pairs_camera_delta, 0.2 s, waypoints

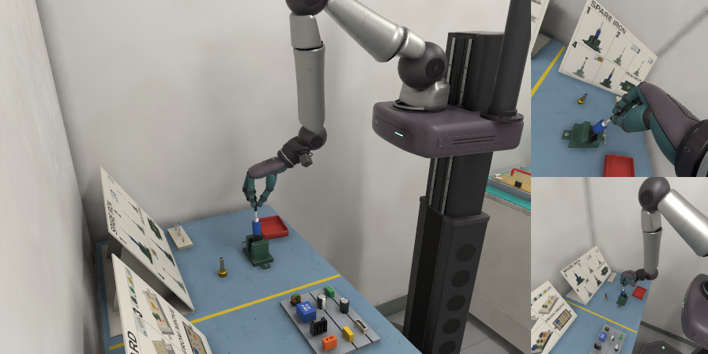R -25 68 1089, -20 91 35, -98 -15 -16, 1, tips 15 38 125, 21 54 126, 4 54 125, -13 50 122, -28 53 109. Base. Camera 660, -3 -92 -38

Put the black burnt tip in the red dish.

position x=+0 y=-2 z=-1 grip=-1 thumb thumb_x=+0 thumb_y=+7 thumb_z=-2 index index_x=-1 index_y=-4 index_z=-1 middle middle_x=+0 middle_y=-3 middle_z=-1 ring ring_x=+0 ring_y=-3 ring_z=+0 little little_x=+0 little_y=-4 little_z=+0 | base forward=+0 left=+0 turn_left=+0.0
